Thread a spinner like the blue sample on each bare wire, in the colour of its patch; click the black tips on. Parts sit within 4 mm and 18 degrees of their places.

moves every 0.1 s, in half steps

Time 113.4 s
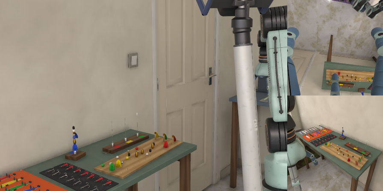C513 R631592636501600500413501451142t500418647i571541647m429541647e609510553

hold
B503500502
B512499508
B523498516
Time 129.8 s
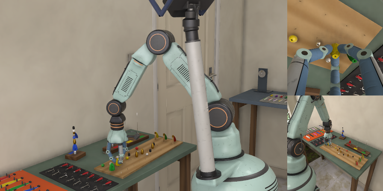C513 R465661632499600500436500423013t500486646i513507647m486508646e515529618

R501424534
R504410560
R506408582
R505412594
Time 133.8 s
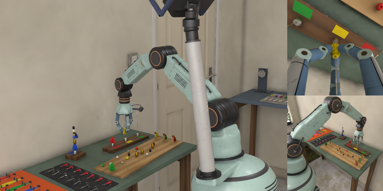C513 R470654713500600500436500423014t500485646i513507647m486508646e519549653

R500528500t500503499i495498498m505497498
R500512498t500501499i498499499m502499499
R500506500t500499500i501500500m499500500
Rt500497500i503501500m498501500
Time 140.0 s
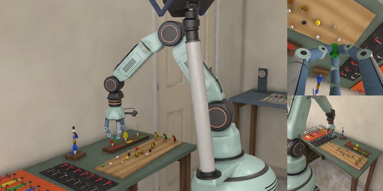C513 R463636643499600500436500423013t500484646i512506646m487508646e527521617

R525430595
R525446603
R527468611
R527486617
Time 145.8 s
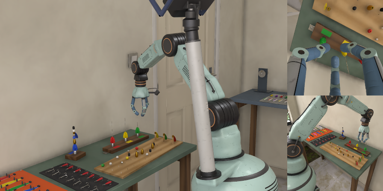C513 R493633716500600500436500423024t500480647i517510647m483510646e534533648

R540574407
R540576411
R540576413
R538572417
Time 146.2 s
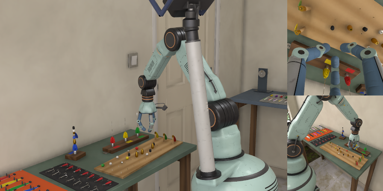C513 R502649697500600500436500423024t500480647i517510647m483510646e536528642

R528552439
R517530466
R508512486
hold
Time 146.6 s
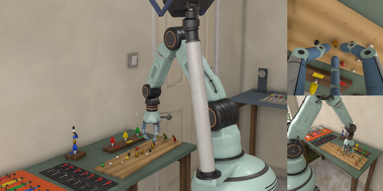C513 R506657688500600500436500423024t500480647i517510647m483510646e536527640

R500500500
hold
R500502500
R500506500
R498514500
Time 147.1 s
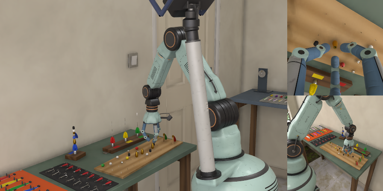C513 R506658687500600500436500423024t500480647i517510647m483510646e535527641

R498522500
R500530500
R500530500
R500528500
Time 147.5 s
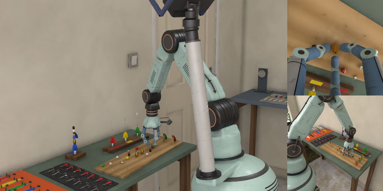C513 R506664687500600500436500423024t500480647i517510647m483510646e533530644

R500520500
R500512500t500504500i497498500m503499500
R500506500t500506500i496497500m504498500
Rt500506500i496497500
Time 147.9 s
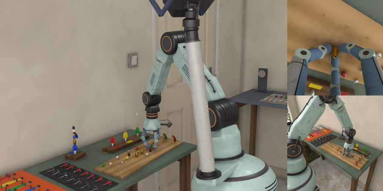C513 R506667687500600500436500423017t500484647i515508647m486509646e532532645

R500502500t500506500i495497500m504498500
Rt500506500i495498500m504498500
Rt500501499i499500499m504498500
Rt500503498i497499498m501499499
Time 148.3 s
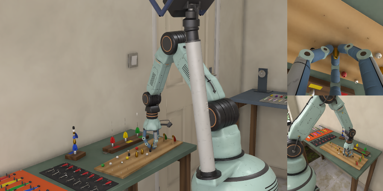C513 R506667688500600500436500423012t500487647i513507647m488507647e532532645

Rt500506497i493496496m505497497
R500494500i492495497m505496497
R500486500
R490462506m506497497
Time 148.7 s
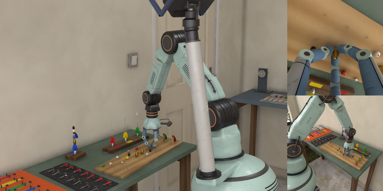C513 R506665688500600500436500423010t500488647i512506647m488507647e533531645

R478436515i494496497
R461418527
R445416537
R431416548i493499497m507495496
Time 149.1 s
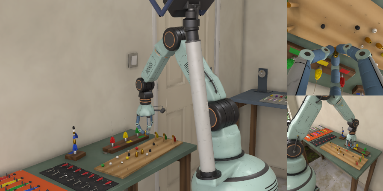C513 R496647694500600500436500423008t500489646i511505646m488508647e534527640

R427420552t500505498m508495496
R427426552i492499496m509494495
R423430554t500506497i492498496
R423448554
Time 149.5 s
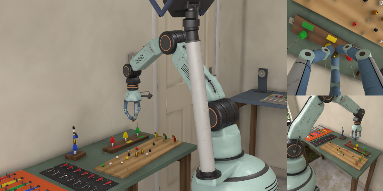C513 R480631706500600500436500423008t500490646i510505646m488507647e530531642

R425466554
R445484537
R469494521
R488500508t500504498i493499497m508495496
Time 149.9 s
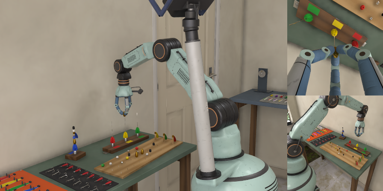C513 R470628713500600500436500423008t500490646i510505646m488507647e524540648

Rt500503499i495500498m507496496
hold
Rm508495496
hold
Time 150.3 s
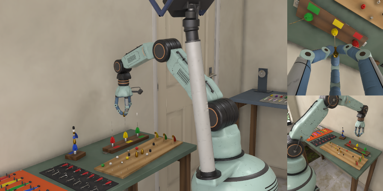C513 R470628713500600500436500423008t500490647i510506646m488507646e523540648

R502496502
R502492502
R502492502
R502492502
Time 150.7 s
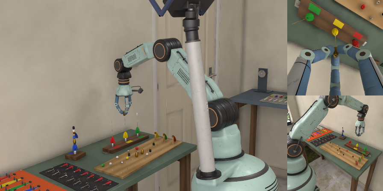C513 R470627713500600500436500423008t500490647i510506646m488507647e524540648

Ri495500498m509495495
hold
hold
R500504498
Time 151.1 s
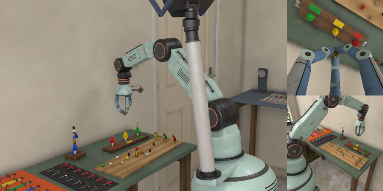C513 R470626713500600500436500423008t500490647i511506646m488507646e524540648

R500510498
R500512500
R500512502
R500510500
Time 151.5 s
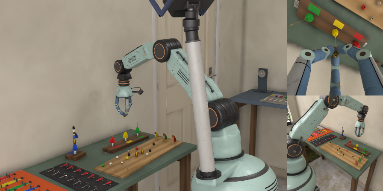C513 R470629713500600500436500423008t500490647i511506646m488507646e524541649

R500510500
hold
hold
hold
R500506500
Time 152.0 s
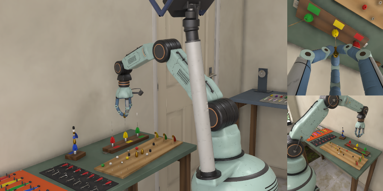C513 R470630713500600500436500423008t500490647i511506646m488507646e523541649

R500518500
R500542500
R500564500
R500576498
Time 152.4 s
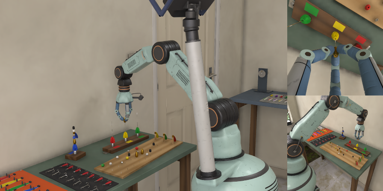C513 R470639713500600500436500423008t500490647i511506646m488507646e522544651

R498570500
R500552500
R500526500t500502499i496500499m506496497
R500510500t500501500i499500500m502499499
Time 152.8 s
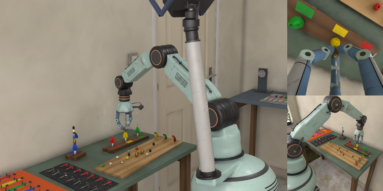C513 R470650713500600500436500423008t500490647i511506647m488507646e520548653

R500504500t500499500i501501500m499501500
Rt500497500i503502500m497502500
Rt500495500i504503500m496502500
Rt500490500i507504500m493504500
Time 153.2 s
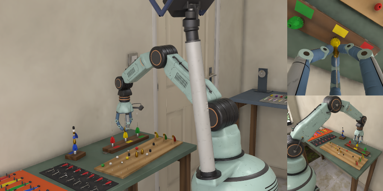C513 R470650713500600500436500423013t500487647i513507647m486509646e520548653

Rt500493500i504503500m497501500
Ri502501500
R500494500
R500482500
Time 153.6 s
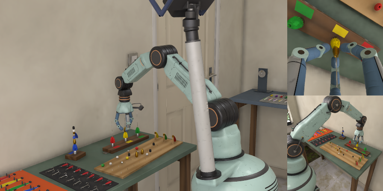C513 R470650713500600500436500423025t500480647i518510647m482510646e520548653

R500456500
R500426500
R500408496
R502404492500502500500
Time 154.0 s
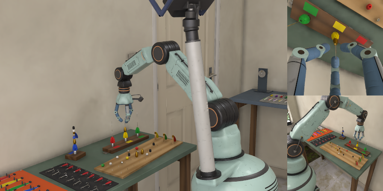C513 R470636713500600500436500423025t500479647i518510647m482510646e522542650

R509426468500506500500
R518458439500514500500
R526498415500520498500
R529534399498522498500
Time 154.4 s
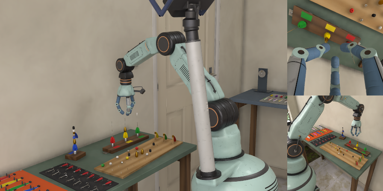C513 R474626701500600501429500430025t500479647i518510647m482510646e528531640

R529560397498522500500
R527572401498522500500
R527578403500522498500
R529578405500522498500
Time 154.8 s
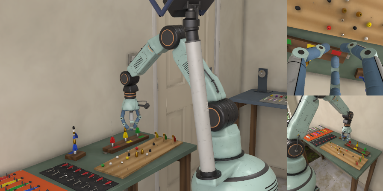C513 R480641679500600501418500442025t500479647i518510647m482510646e530525632

R528574409498520500500
R526572413498520500500
R520554433500516500500
R511530462500508500500
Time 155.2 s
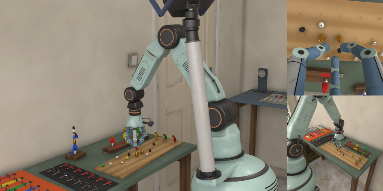C513 R485656662500600501411500455025t500479647i518510647m482510646e528524628

R506512484
hold
hold
R498508500
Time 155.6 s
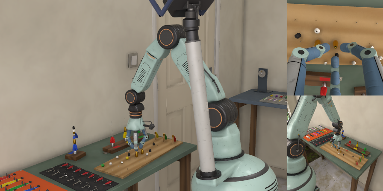C513 R485657659500600500411500455025t500479647i518510647m482510646e528525628

R498516500
R498524500
R498530500
R500530500
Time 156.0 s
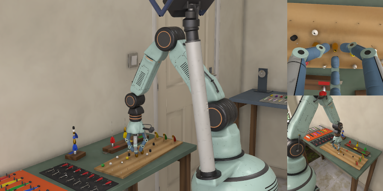C513 R485662659500600500411500455025t500479647i518510647m482510646e525527630

R500526500
R500518500
R500510500t500506500i495498500m504498500
R500506500
